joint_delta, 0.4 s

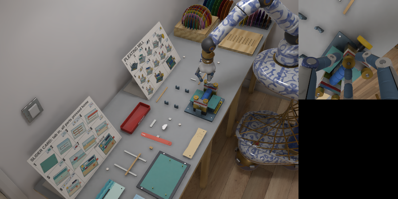R joints -39 36 10 96 -8 48 -138, 404 349 128, 0 -1 -100, -99 -17 0, 35, tips 0 -26 146, 22 12 147, -22 13 147. Torso joints 581. Base. Camera -49 1470 1290, 42 -54 -73, -84 -53 -9

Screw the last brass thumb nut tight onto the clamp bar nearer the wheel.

R580512609501416509218487t500507500i495497500m507497500 B500500500
